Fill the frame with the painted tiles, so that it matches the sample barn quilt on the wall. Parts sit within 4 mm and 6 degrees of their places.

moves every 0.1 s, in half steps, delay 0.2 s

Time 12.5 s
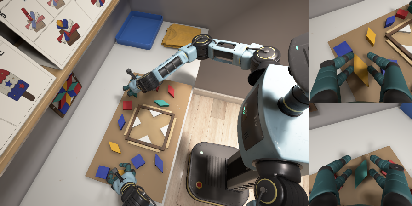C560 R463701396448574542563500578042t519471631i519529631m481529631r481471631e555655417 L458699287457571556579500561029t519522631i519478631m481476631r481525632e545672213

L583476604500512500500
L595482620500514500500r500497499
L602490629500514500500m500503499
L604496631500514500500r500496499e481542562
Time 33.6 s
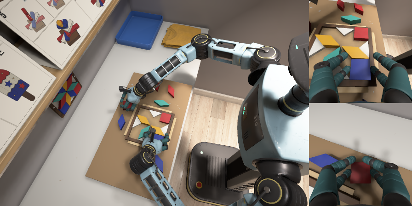C560 R456707373438579496494500600015t519481628i519512627m481530631r481470631e554654416 L500705325527569567595492470056t519536631i519464631m481468631r481532631e535679231

R500474500m500498499 L504478498503500508500m500497500r500503500
R502450496r500502499 L504460496506498515500
R506442483500504500500r500503499 L499458492504492515500
R514446465500508500500m500498499 L488466482503482508500
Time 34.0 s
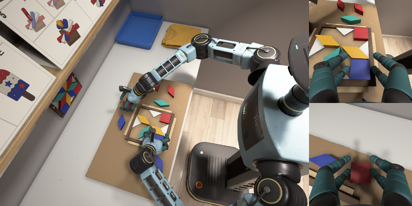C560 R456706373438579496494500600043t519470631i519529631m481532631r481468632e554653416 L500704325526569567595493470057t519536631i519464631m481465631r481535631e535679231

R519456440500516500500 L475476471502470504500e517498472
R526466418500522500500m500497499 L462482459502458500500
R532478397500528500500m500496500r500503499 L451486450502448500500
R536486383500532500500 L446490443502440500500
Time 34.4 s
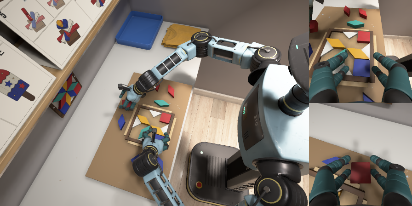C560 R457698368438579499498500600043t519470631i519530631m481532631r481469631e552650415 L498698323516569570598500478057t519536631i519464631m481464631r481536631e537678227

R538496378500534500500 L443494439502436500500
R538504382500532500500m500496500r500504500 L441498439502434502500
R534512397500528500500 L442502441500436502500
R528516419500522500500 L446506445500440502500
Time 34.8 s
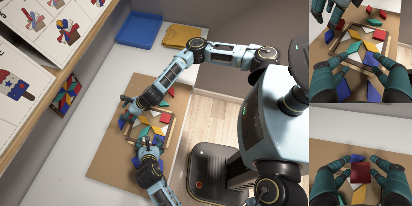C560 R462695351439579509515500599044t519470631i519530631m481531631r481469631e545650405 L489696314493569572600500510057t519536631i519464631m481464631r481536631e542676219

R521516442500516500500m500496500 L455510455500448500500
R514516463500510500500m500495500r500505500 L464516464500456500500
R508512481 L475522475500468502500
L484524482500478502500
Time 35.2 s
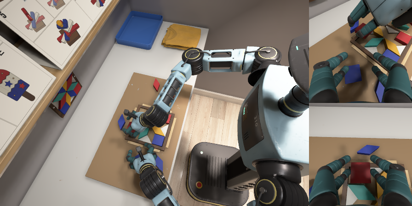C560 R467698336441579518528500596044t519470631i519530631m481531631r481469631e541652391 L479697305469569566590500543057t519536631i519464631m481464631r481536631e546674213

Rm500495499r500505499 L493518491
L498510496
hold
hold
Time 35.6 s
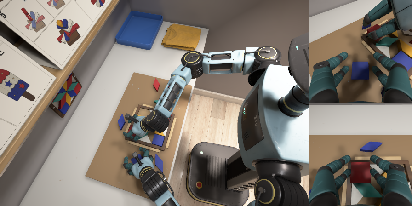C560 R468699333441579519530500595044t519470631i519530631m481531632r481469632e540653388 L475701301459568561583500556057t519536631i519464631m481464631r481536631e549675212

Rm500494499r500506499
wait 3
R504500502m500494498 L504498504
hold
hold
Rm500494499r500507498 L502498502
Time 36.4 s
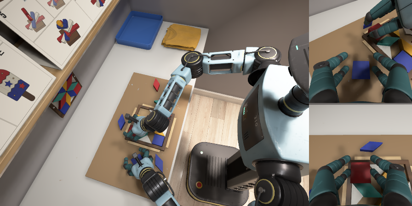C560 R468699333441579519530500595044t519470631i519530631m481531631r481469631e540653388 L475702301459568560583500556057t519536631i519464631m481464631r481536631e549675212

R502498502
hold
Rm500493499
R504504502498500502500 L502506502
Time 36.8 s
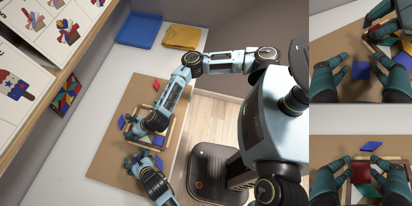C560 R468699333441579519530500595044t519470631i519530631m481531631r481469631e540653388 L475702301459568560583500556057t519536631i519464631m481464631r481536631e549675212

R504514504494500501500r500507499 L504520502
R505522505492498503500 L504528502
R506520503492498503500 L504528500
R508516503492500503500m500492499 L504520500t500495500i500505500m500505500r500495500
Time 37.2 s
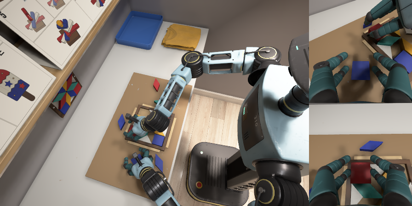C560 R468701334441579518530501595044t519470631i519530631m481531631r481470631e541653389 L474703301459568560583500556057t519536631i519464631m481464631r481536631e549675212

R505516505490500503500
R504514502490500503500 Lt500495500i500505500m500505500r500495500
R500510500m500492500r500507500 L502500502t500498500i500503500m500503500r500497500
Rt500493500i500507500m500499500r500500501 Lt500492499i500513498m500513498r500487498
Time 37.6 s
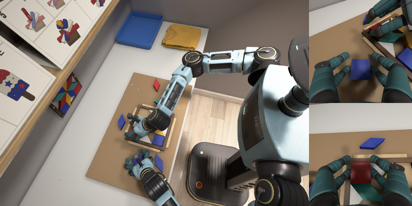C560 R468704334440579513530507595044t519470631i519530631m481531631r481469631e542656392 L475707301459568560583500556049t519532631i519467631m481467631r481533631e550676212

R498502500m500501500r500499500 Lt500486497i500522494m500523494r500477494
Rm500502500r500498500 Lt500485496i500523493m500525493r500475493
Rm500502500 Lt500505501i500493501m500501500r500499500
Rm500502500r500497500 Lm500499500r500501500
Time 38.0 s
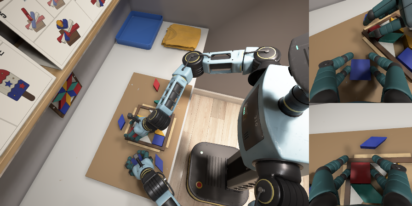C560 R468705334439579511530509595054t519465631i519535631m481532631r481468631e542657392 L475707301459568560583500556025t519522629i519481629m481470631r481530631e550676212

Rm500504500r500497500
R504486500506500501500r500497500 Lm500501500r500499500
R502466498514500498500 Lm500502500r500498500
R505456507519500496500t500505500i500495500m500495500r500505500 L502486500
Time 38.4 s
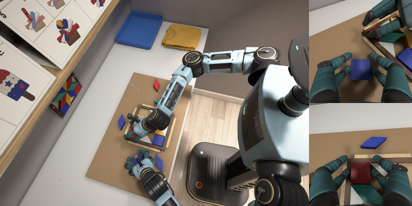C560 R468705334439579512530509595057t519463631i519536631m481534631r481465631e542657392 L475707301459568560583500556041t519529631i519472631m481468631r481532631e550676212

R509458523514498498500m500495500r500505500 L502462500r500497500
R516466554508494501500t500505500i500495500m500495500r500505500 L505444513500504500500m500503500
R525468583502490502500t500505500i500495500m500495500r500505500 L506442533500512500500
R532466610502488504500t500505500i500495500 L507452561500524500500
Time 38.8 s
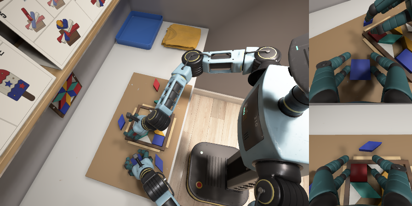C560 R468699335440578518529500596050t519467631i519533631m481532631r481468631e541653391 L474704301459568560583500556044t519530631i519470631m481468631r481531631e549676212

R537460629502486504500t500505499i500492499m500492498r500508498 L510462590500538500500m500504499r500497499
R540456642501484506500t500502500i500497500m500498500r500502500 L511472616500548500500e433520589
R543454648501482506500i500499500 L514478639500558500500r500496499e425518612
R545454650501482506500 L517486653500564500500e423510630
